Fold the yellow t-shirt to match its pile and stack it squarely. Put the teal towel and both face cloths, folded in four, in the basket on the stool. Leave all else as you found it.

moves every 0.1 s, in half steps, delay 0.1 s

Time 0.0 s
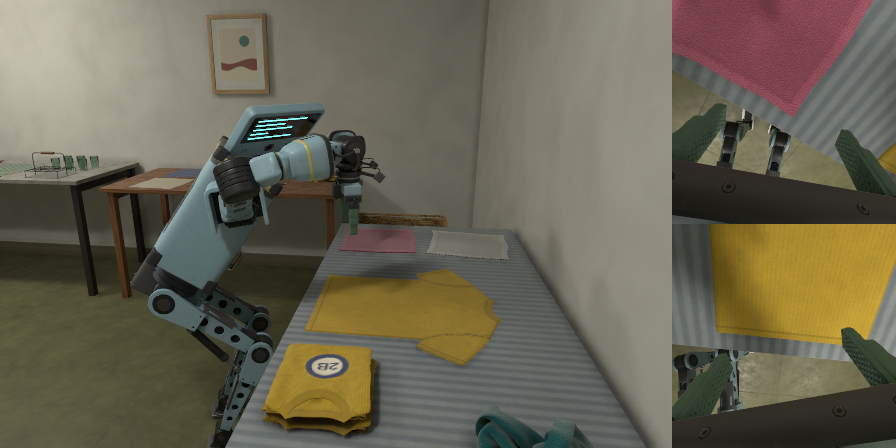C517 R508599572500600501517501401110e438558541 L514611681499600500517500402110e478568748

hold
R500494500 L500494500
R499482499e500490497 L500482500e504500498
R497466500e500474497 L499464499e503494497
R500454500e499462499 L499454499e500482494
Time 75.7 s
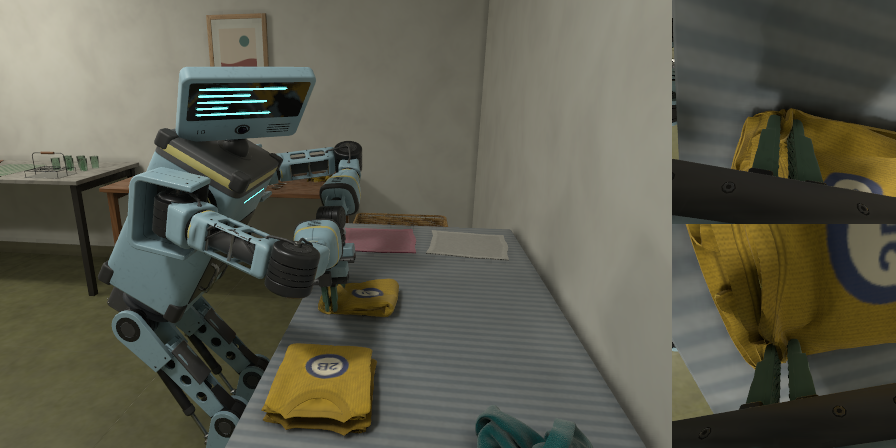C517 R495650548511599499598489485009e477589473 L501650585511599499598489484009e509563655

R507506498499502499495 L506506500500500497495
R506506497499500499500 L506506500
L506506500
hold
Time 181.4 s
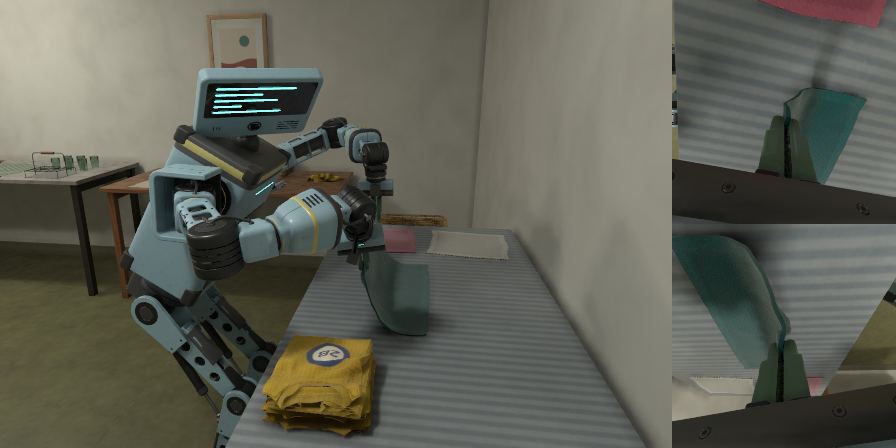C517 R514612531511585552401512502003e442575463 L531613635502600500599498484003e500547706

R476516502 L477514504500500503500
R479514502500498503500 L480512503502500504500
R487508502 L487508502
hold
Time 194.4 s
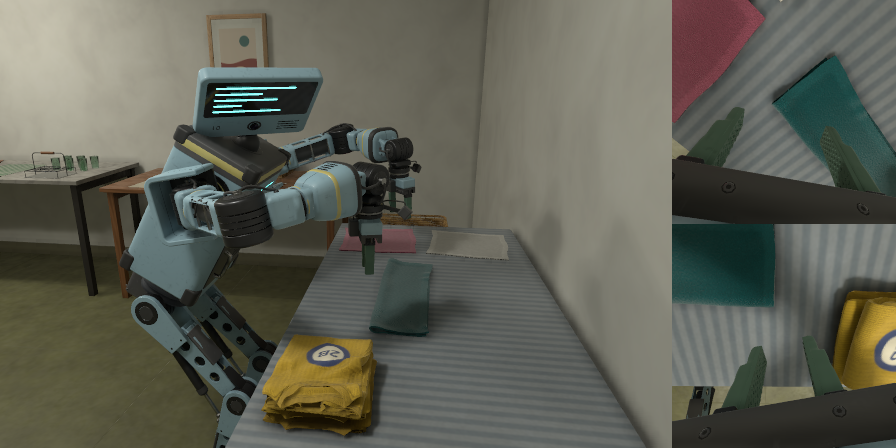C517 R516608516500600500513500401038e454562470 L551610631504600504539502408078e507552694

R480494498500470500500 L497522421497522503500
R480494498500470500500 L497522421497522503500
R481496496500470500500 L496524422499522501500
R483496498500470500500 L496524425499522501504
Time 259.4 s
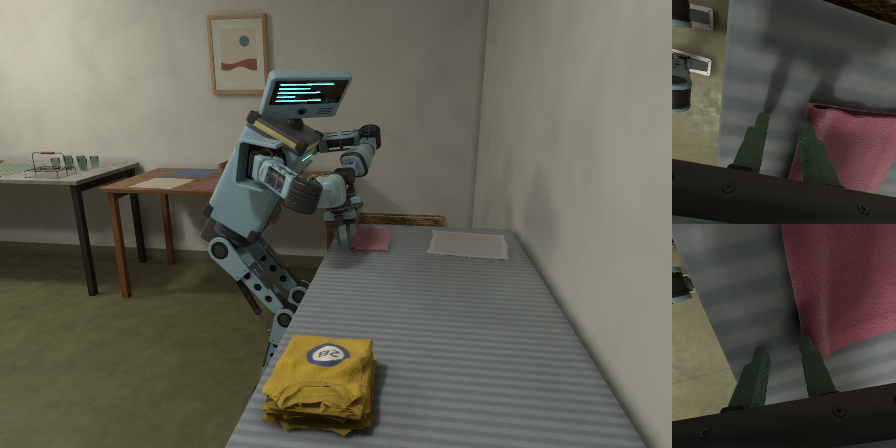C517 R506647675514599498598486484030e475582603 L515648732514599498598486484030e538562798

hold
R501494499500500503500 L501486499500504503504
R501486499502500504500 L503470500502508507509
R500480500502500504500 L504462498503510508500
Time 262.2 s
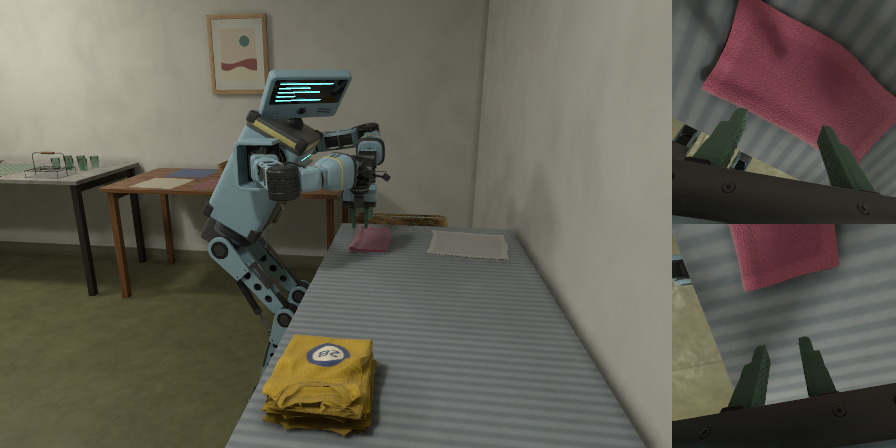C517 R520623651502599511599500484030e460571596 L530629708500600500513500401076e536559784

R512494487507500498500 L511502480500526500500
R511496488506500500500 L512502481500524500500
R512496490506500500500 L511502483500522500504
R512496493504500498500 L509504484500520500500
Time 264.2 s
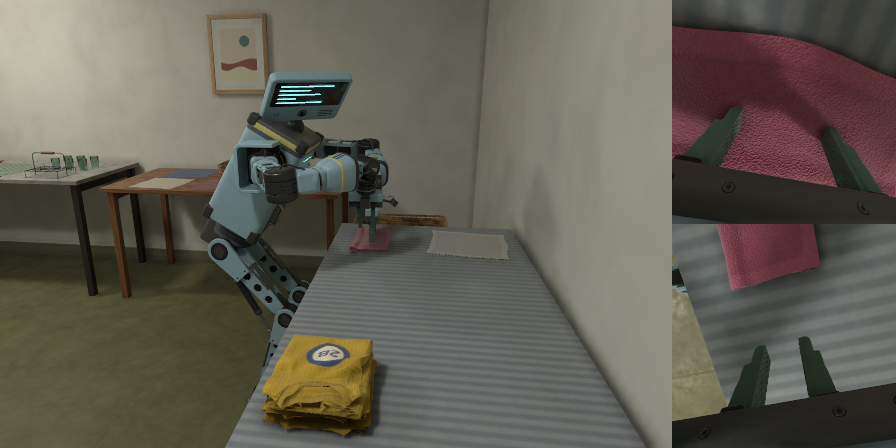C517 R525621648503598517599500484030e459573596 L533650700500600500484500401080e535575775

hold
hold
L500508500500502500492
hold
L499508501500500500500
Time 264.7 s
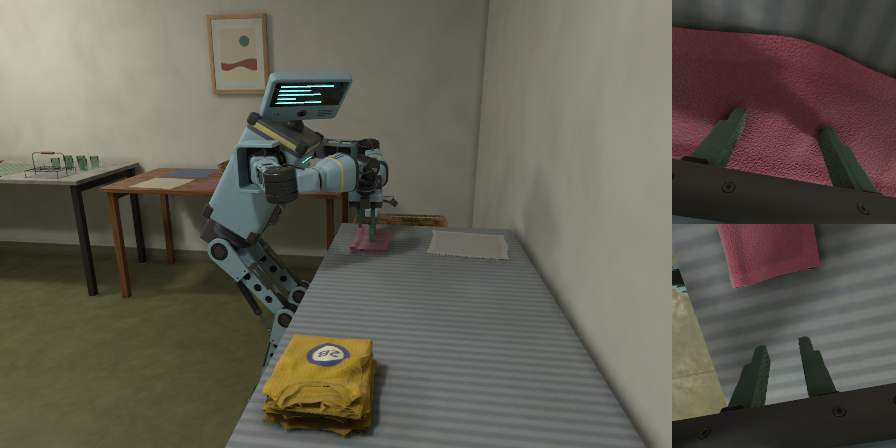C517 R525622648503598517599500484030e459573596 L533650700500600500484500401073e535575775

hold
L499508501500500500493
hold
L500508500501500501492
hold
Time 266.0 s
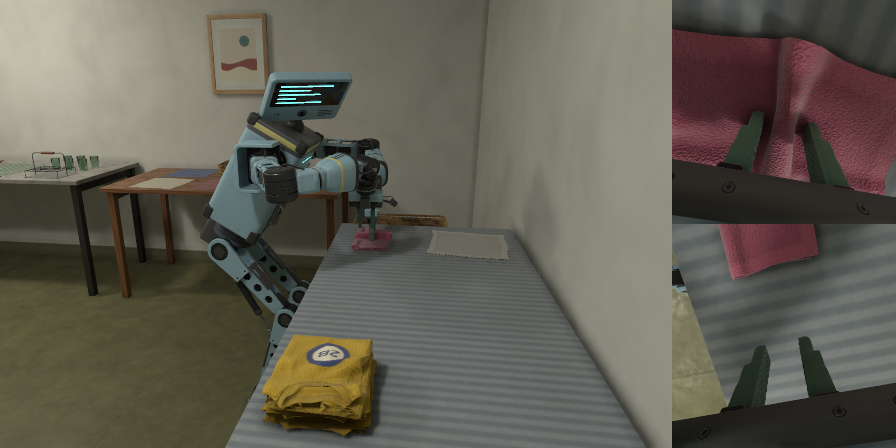C517 R525622648503598517599500484030e459573596 L533650700500600500484500401035e535575775

L500508500500500500492
hold
L500508503500500500492
hold
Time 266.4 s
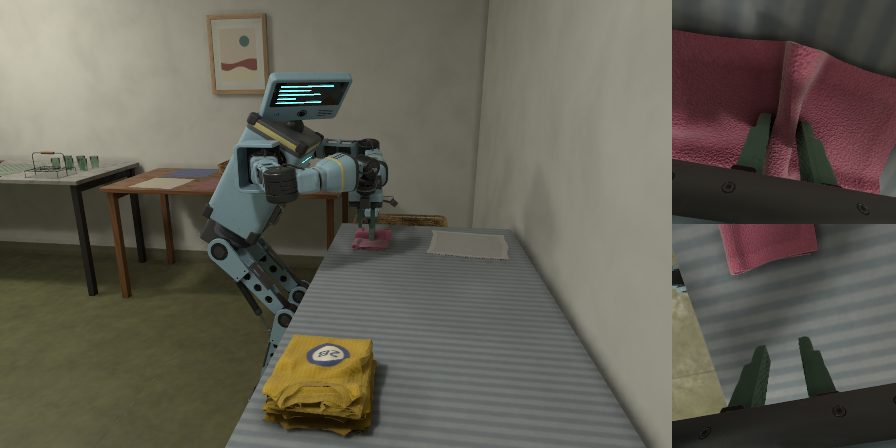C517 R525622648503598517599500484030e459573596 L533650700500600500484500401021e535575775

L500508500500500500492
hold
L500508503501500501493
hold
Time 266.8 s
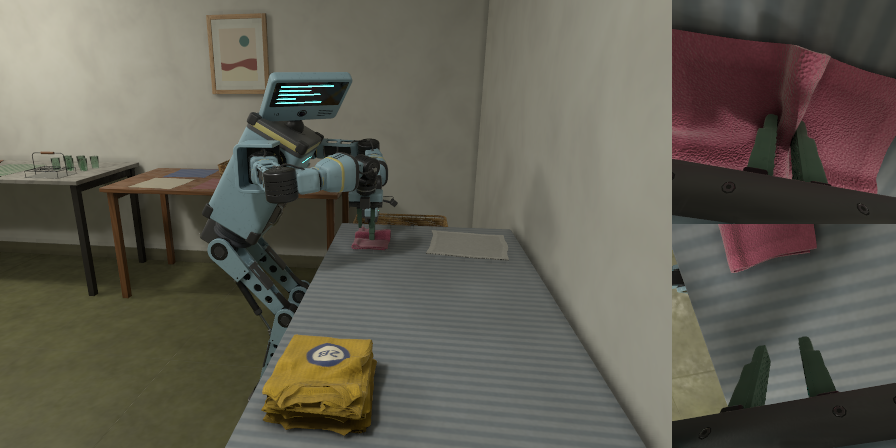C517 R525622648503598517599500484030e459573596 L533650700500600500484500401012e535575775

L500508500500500500494
L500508500500500500494
L501508501500500500494
hold
hold
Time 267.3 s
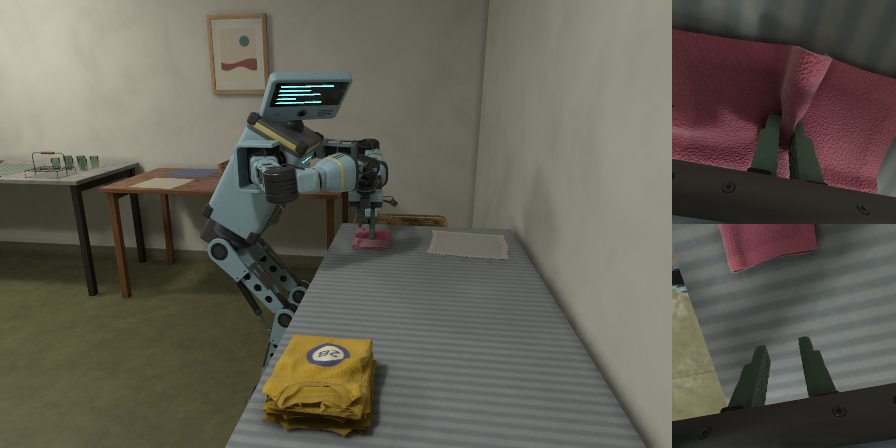C517 R525621648503598517599500484030e459573596 L533650700500600499484499401011e535575776

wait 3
L500496500
L500484500
L500476500
L500468500
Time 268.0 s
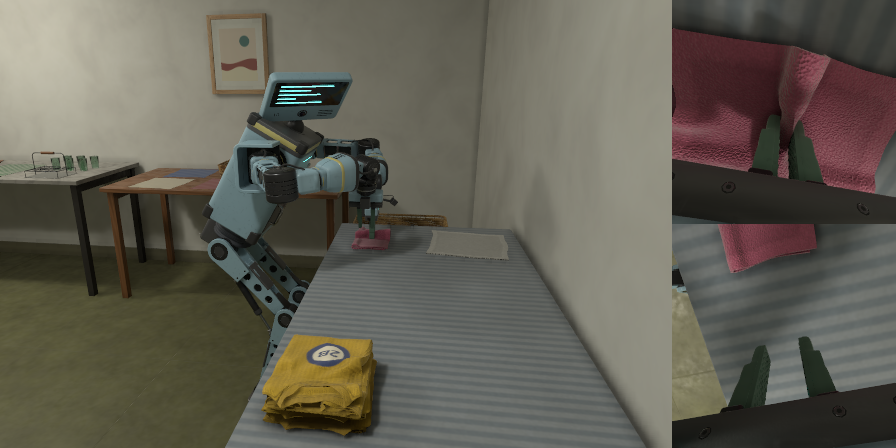C517 R525622647503598517599500484030e459573596 L533648700500600499484499401010e535573776

L499464501
L500462500
L500460500e499472499
L500456500
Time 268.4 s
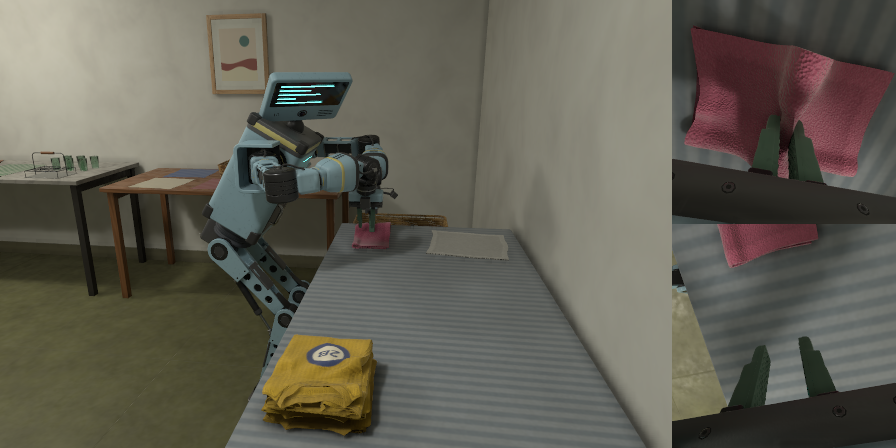C517 R525622647503598517599500484030e459572596 L533640700500600499484499401010e535568777

L501454501
L501456501
L503456503
L504456501
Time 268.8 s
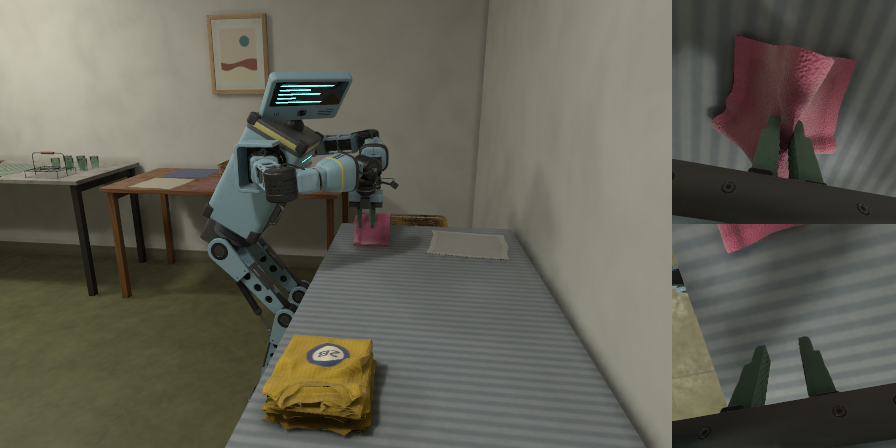C517 R525622647503598517599500484030e459572596 L533630701500600500484500401010e535563778

L504458501501498501500
L503464503
L503468503501496499500
L504472504501494499500
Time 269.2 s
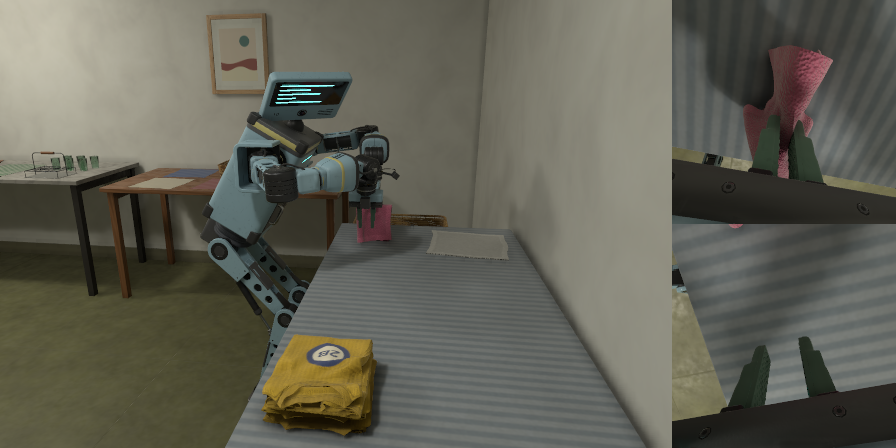C517 R525622647503598517599500484030e459572596 L534622701500600500485500401010e535559778

L504474504500494500500
L506476503500494500500
L504478504500494500500
L504482504500496500500
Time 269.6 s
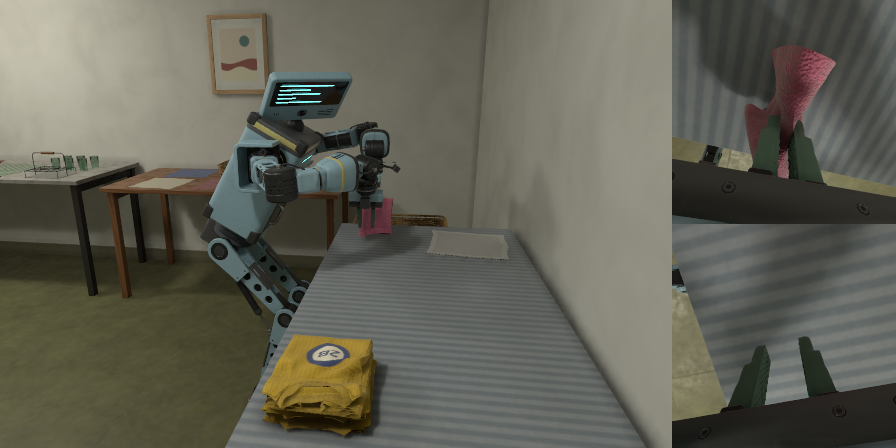C517 R525622647503598517599500484030e459572596 L535616702500600500490500401010e534556779

L504486504500496500500
L504488504500496500500
hold
hold
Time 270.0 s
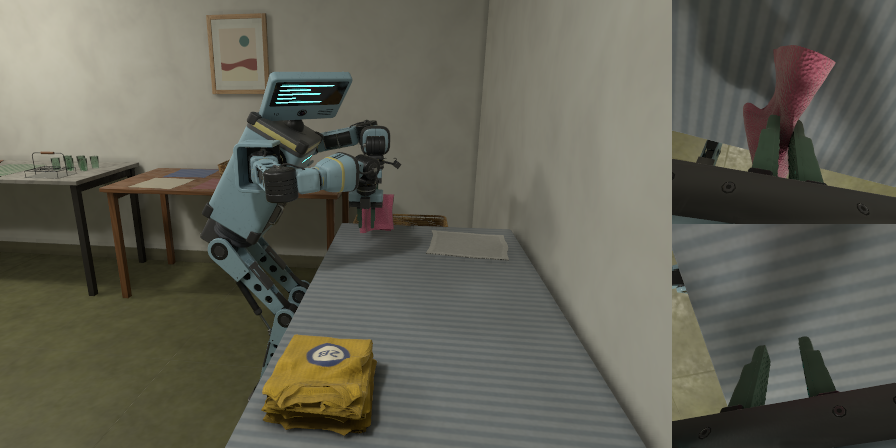C517 R525622647503598517599500484030e459572596 L536613703500600500492500400010e534555780

L500500500
hold
hold
hold
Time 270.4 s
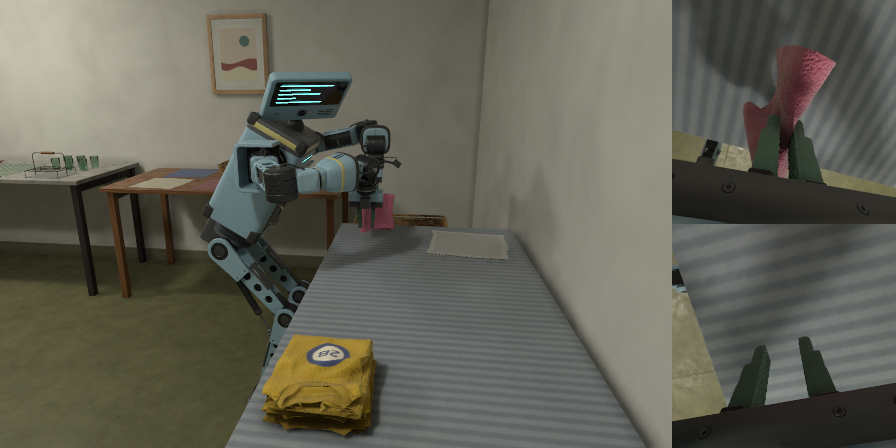C517 R525622647503598517599500484030e459572596 L536613703500600500492500400010e534555780

hold
hold
hold
hold
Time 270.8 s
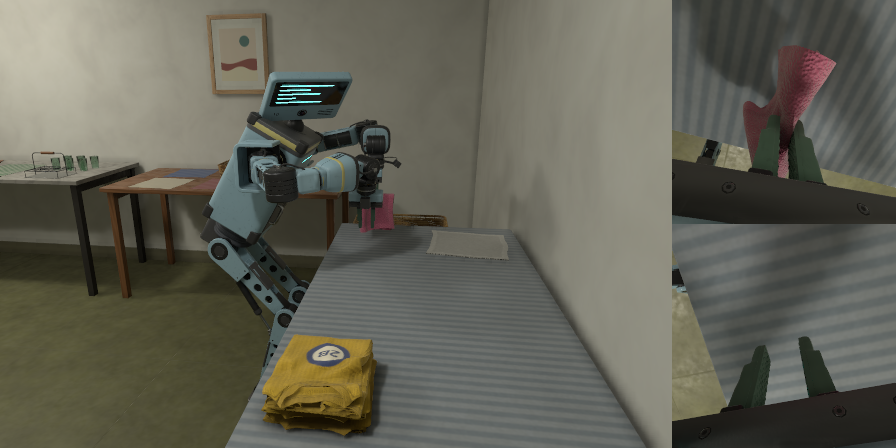C517 R525622647503598517599500484030e459572596 L536613703500600500492500400010e534555780

hold
hold
hold
hold
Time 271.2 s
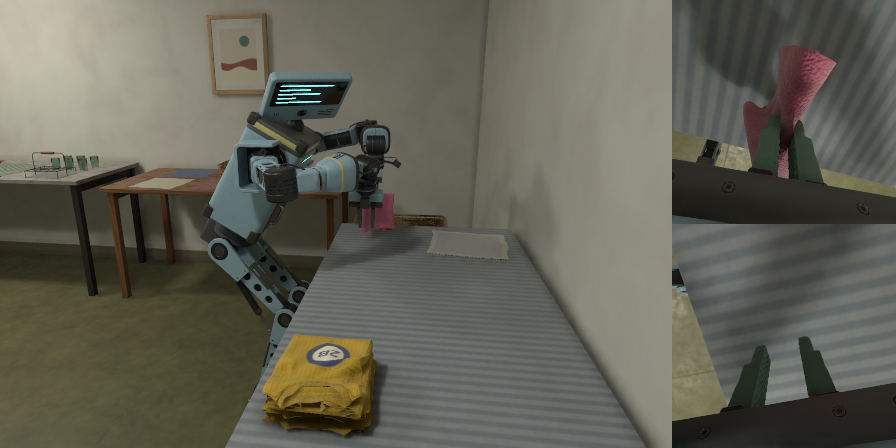C517 R525622647503598517599500484030e459572596 L536613703500600500492500400010e534555780

hold
hold
hold
hold
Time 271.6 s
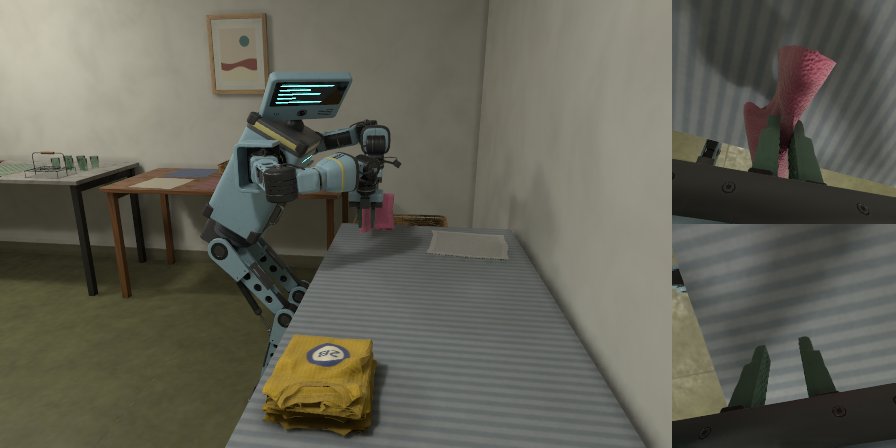C517 R525622647503598517599500484030e459572596 L536613703500600500492500400010e534555780

hold
hold
hold
hold
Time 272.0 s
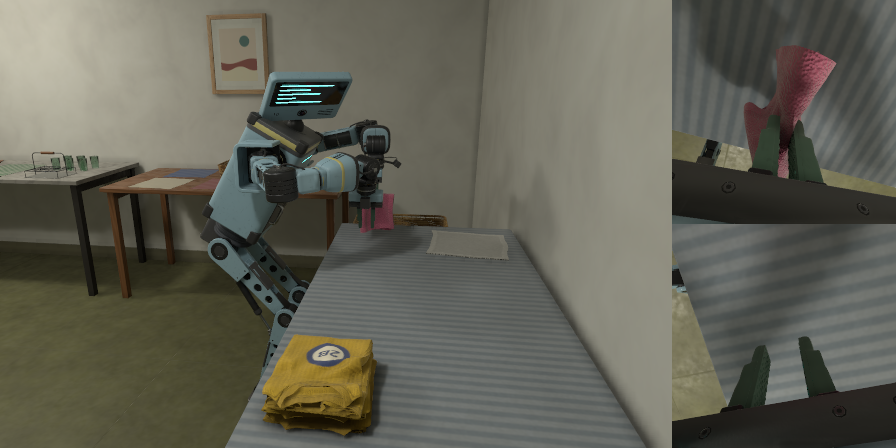C517 R525622647503598517599500484030e459572596 L536613703500600500492500400010e534555780

hold
hold
hold
hold
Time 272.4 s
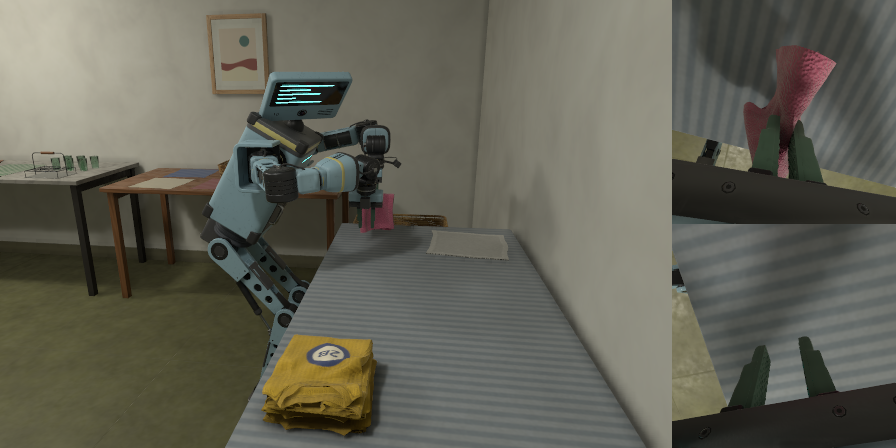C517 R525622647503598517599500484030e459572596 L536613703500600500492500400010e534555780

hold
hold
hold
hold
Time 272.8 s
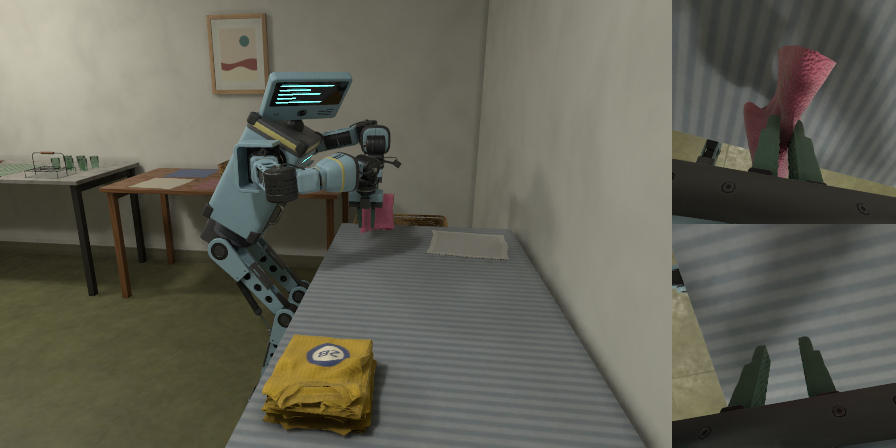C517 R525622647503598517599500484030e459572596 L536613703500600500492500400010e534555780

L506498514500492500500
L512498528500486500500
L517496535500484500500
L517496535500482500500e504492534
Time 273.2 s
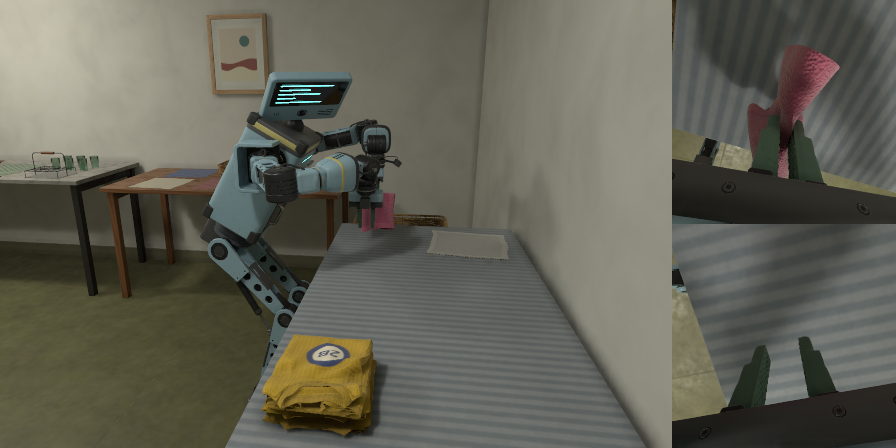C517 R525622647503598517599500484030e458572596 L538613707500600500499500400010e535554785

L517498538501480501500e503490538
L518498542501480501500
L521498545500480500500
L523498543500478500500
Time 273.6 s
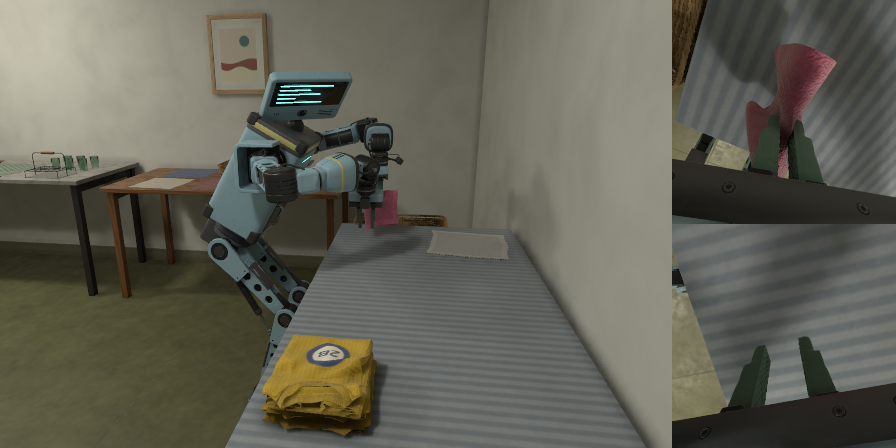C517 R525622647503598517599500484030e458572596 L542612715500600500513500401010e536553794

L524498544500476500500
L524498547500476500500
L527498550500476500500
L529500551500476500500
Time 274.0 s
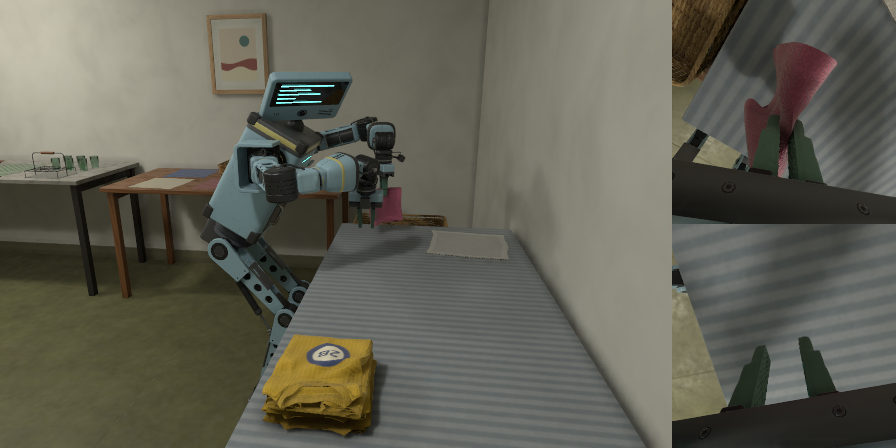C517 R525622647503598517599500484030e458572596 L547612725500600500530500405010e536553804

L529500551500474500500
L529500554500474500500e494494541
L530498556501474499500
L531498554500474500500
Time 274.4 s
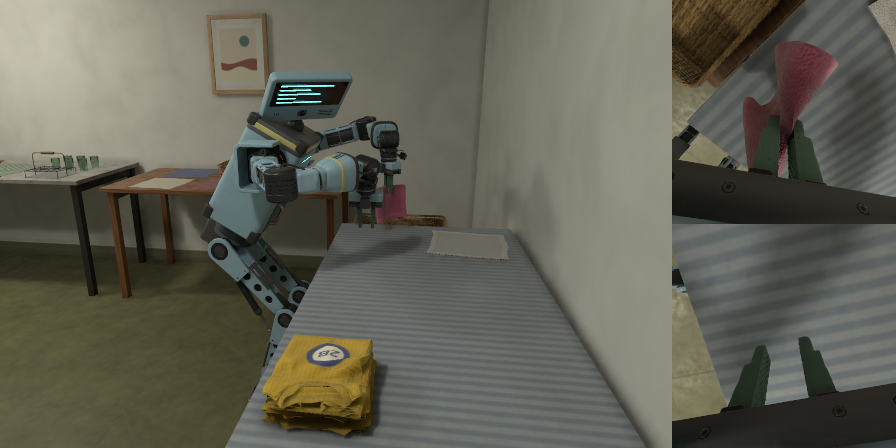C517 R525622647503598517599500484030e458572596 L554612737500600500548500412010e535552814

L534502554499474499500
L536502555500474497500
L536502555498474496500
L539504555498474496500
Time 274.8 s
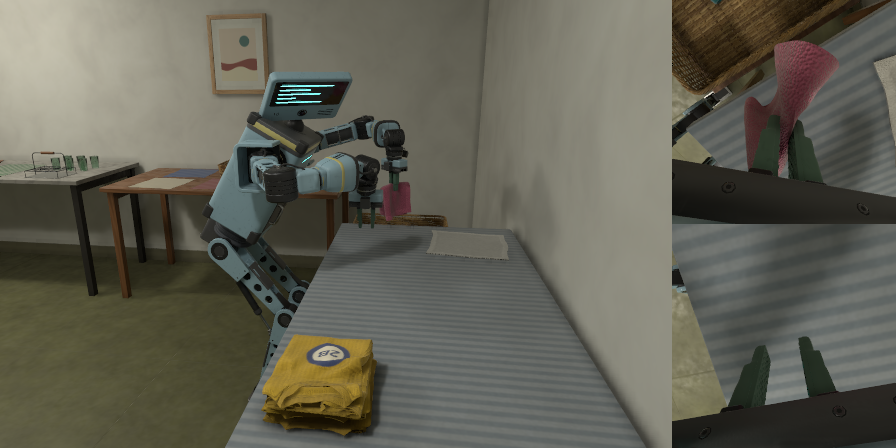C517 R525622647503598517599500484030e458572596 L561612749502600500564499423010e533554823

L539506555498474496500
L539506555498474496500e487504537
L540508557498474496500e486500536
L540508557498474496500
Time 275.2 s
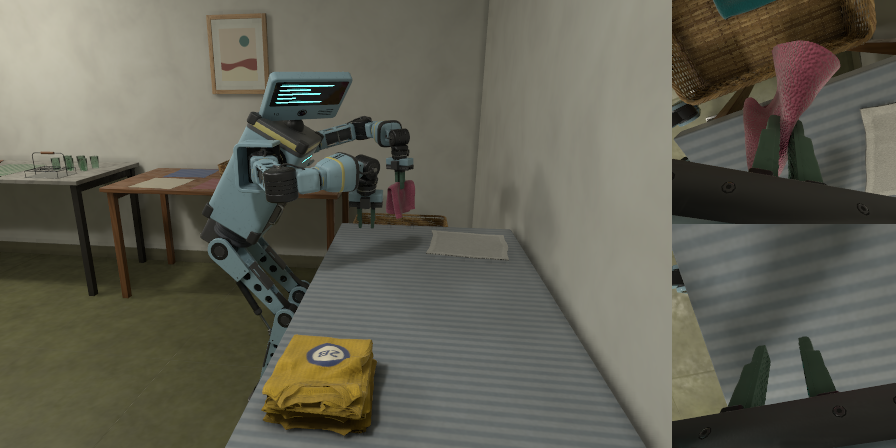C517 R525622647503598517599500484030e458572596 L570613761505600499577495437010e530555831

L543508557497474497500
L543512557497474497500
L543512557498474496500
L543512557498476496500
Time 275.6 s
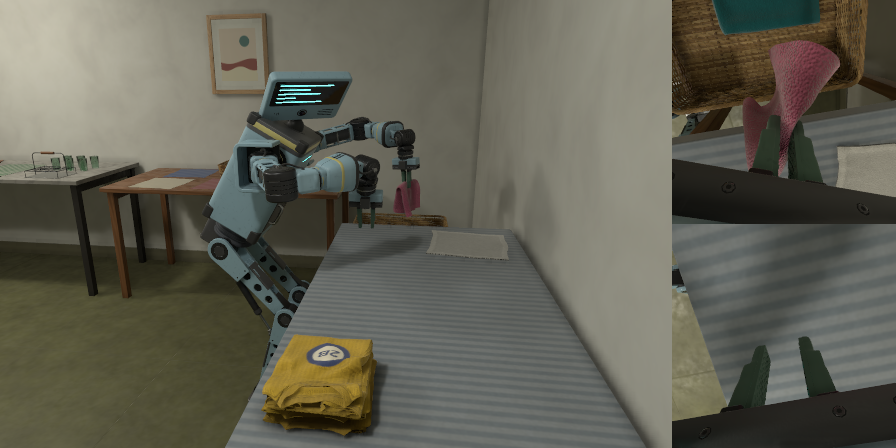C517 R525622647503598517599500484030e458572596 L579616774508600498588492453009e528557837

L543512557498476496500
L544514558498478496500
L547518561498482493500
L552522562497486492500e495514514
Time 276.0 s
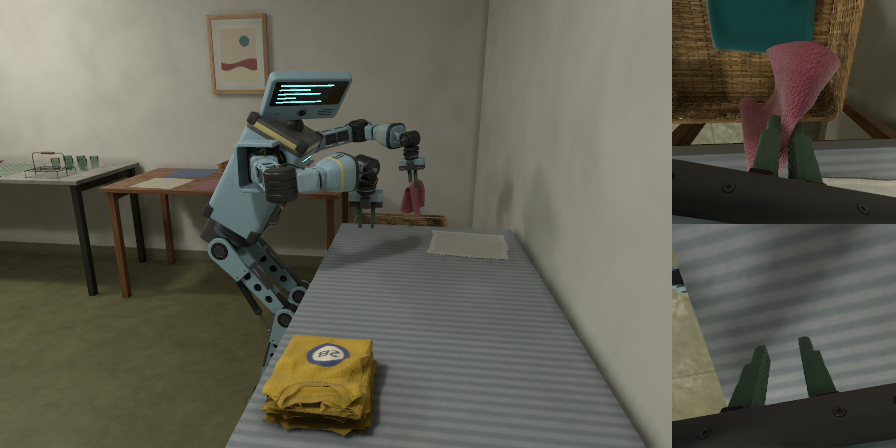C517 R525622647503598517599500484030e458572596 L589619786511599498594489468009e527560841

L554528565497488492500e498516511
L553534563498488493500e500516506
L547540558498488493500
L544540550497488492500
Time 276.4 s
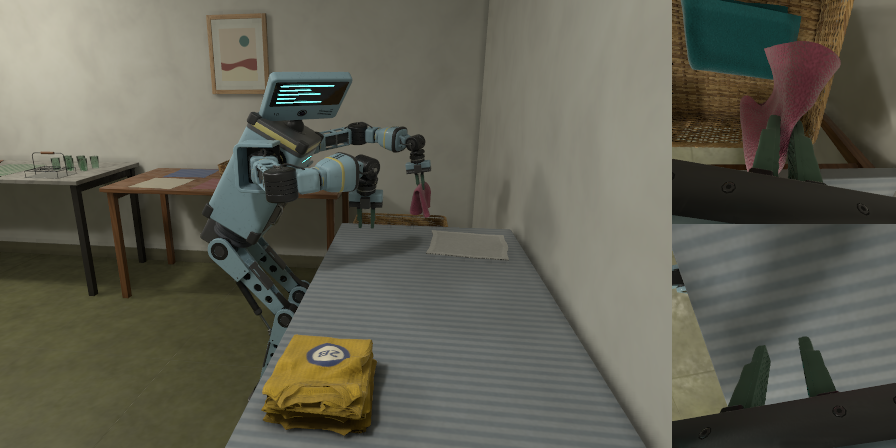C517 R525622647503598517599500484030e459573596 L601626800516599498596484477009e526564843

L537544540496490493500
L529548527497492494500
L523556519500494494500
L517562514500498494500
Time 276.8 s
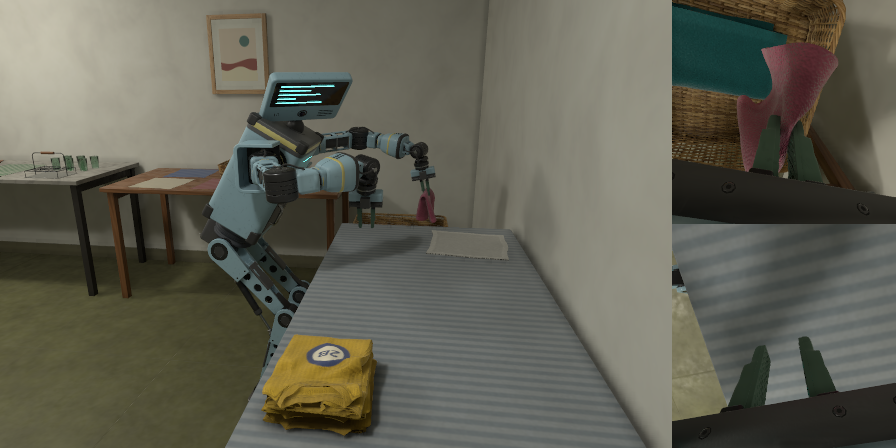C517 R525621648503598517599500484030e459573596 L608636808521598497596479484009e527570842

L512568511500500494500
L509566508
L504540504500498497500
L501512499
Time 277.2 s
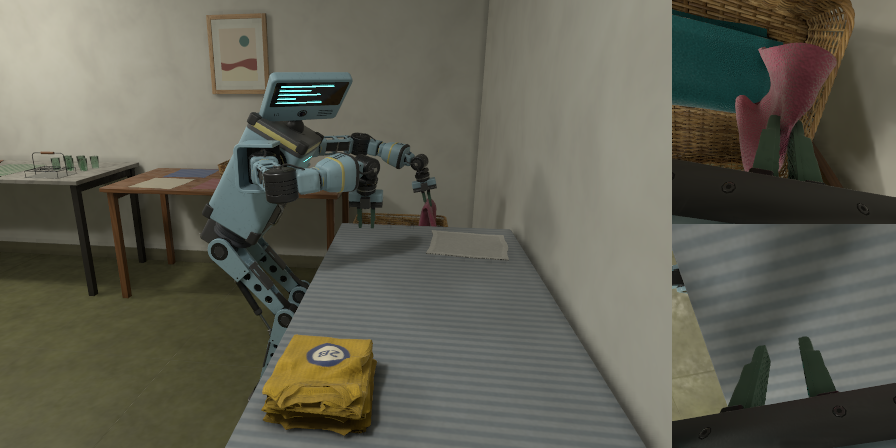C517 R525622648503598517599500484030e459573596 L610650810523597497596477484009e528577840

L500500500499500499500
L500500500
hold
hold
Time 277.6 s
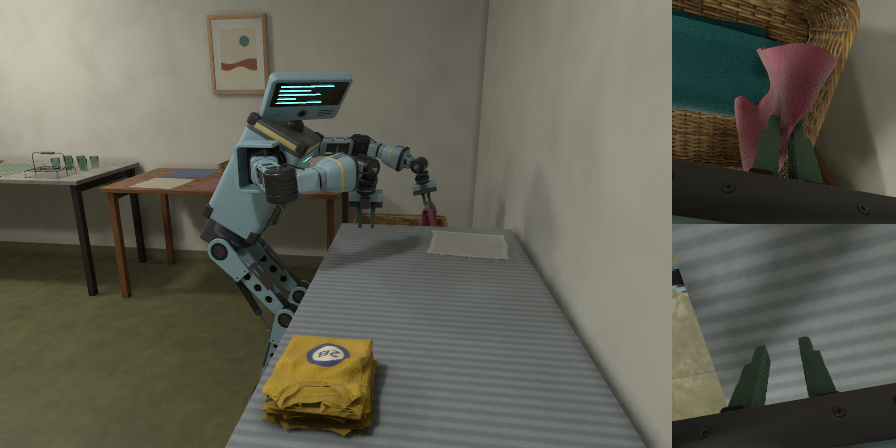C517 R525622647503598517599500484030e459573596 L611651810524597496596476484009e528577841

hold
hold
L501498499
hold
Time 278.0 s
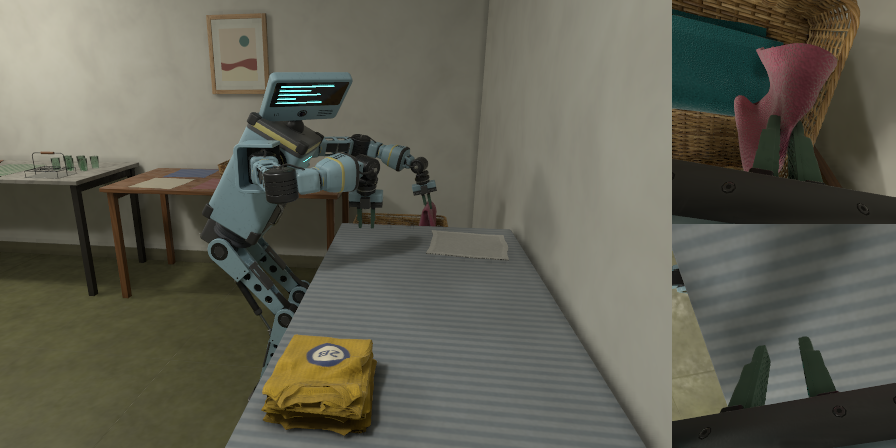C517 R525622647503598517599500484030e459573596 L611651810524597496596476484009e528577840

L500498500
hold
hold
hold
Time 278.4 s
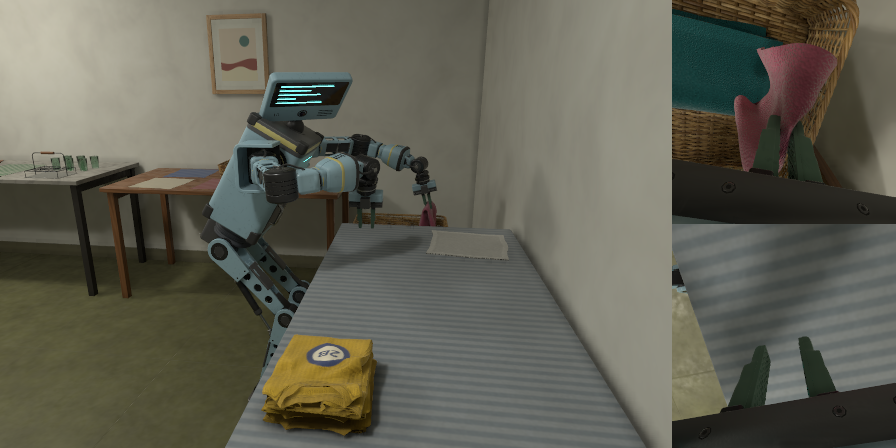C517 R525622647503598517599500484030e459573596 L611650810524597496596476484009e528577840

hold
hold
hold
hold
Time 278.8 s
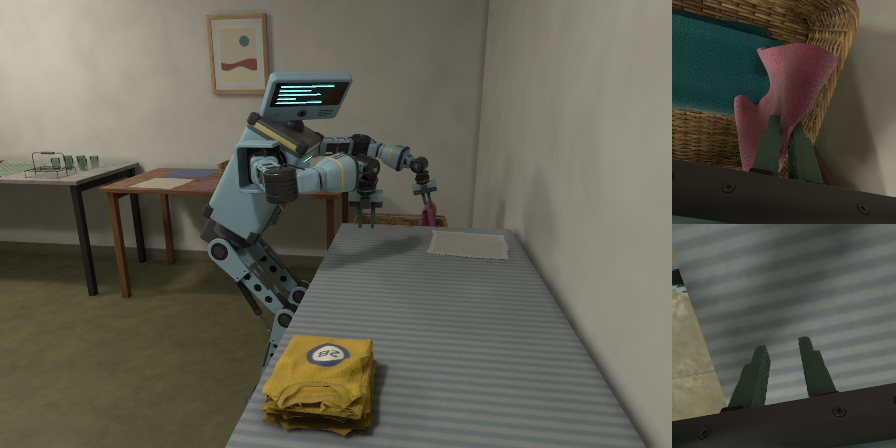C517 R525622647503598517599500484030e459573596 L611650810524597496596476484009e528577840

hold
hold
hold
hold
